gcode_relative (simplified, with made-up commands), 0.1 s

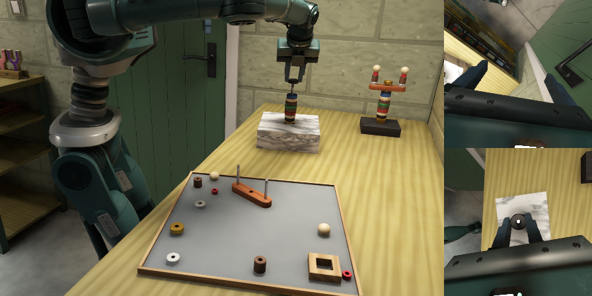R 558 -9 203, 11 49 -87, 97 -23 0, 28. L 330 350 305, 0 0 -100, 0 100 0, 110. Base. Camera 220 -1041 436, 11 91 -40, 99 -12 1

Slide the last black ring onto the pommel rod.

T1 G91 G1 X-0.2 Y-1.2 Z-5.7 A1.9 B-0.7 C0.0 S0.0
